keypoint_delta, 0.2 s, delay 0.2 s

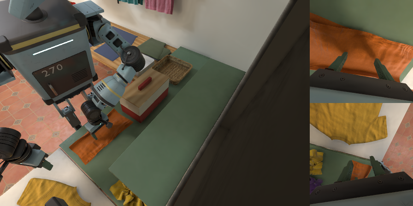R -434 632 192, 0 100 0, -99 0 14, 50. L -291 788 427, -1 100 0, -60 -1 -80, 80. Base. Camera 817, 1 78 63, 100 -1 0

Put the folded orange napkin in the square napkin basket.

R500500500 L500511501501500499501500499 B500500500
